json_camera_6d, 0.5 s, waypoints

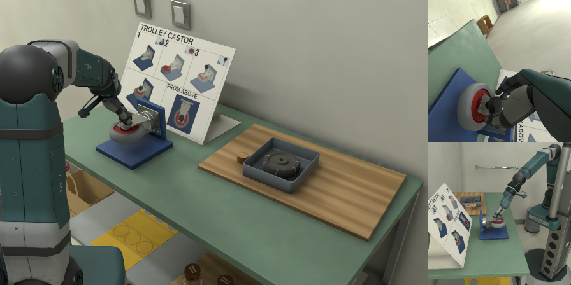R -252 -76 1211, 40 61 68, -51 -48 72, 46, tips 16 16 125, 21 77 126, 4 77 125. Base. Camera 1550, 1 -85 -52
{"arm": {"position": [-0.252, -0.076, 1.211], "rotation": [-0.763, 0.635, -0.116, -0.505, -0.475, 0.720], "gripper": 0.046, "thumb": [0.016, 0.016, 0.125], "index": [0.021, 0.077, 0.126], "middle": [0.004, 0.077, 0.125]}, "base": [0.000, 0.000, 0.000]}

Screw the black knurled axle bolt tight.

{"arm": {"position": [-0.251, -0.077, 1.210], "rotation": [-0.900, 0.427, -0.089, -0.333, -0.540, 0.773], "gripper": 0.045, "thumb": [0.016, 0.016, 0.125], "index": [0.021, 0.078, 0.126], "middle": [0.004, 0.077, 0.125]}, "base": [0.000, 0.000, 0.001]}
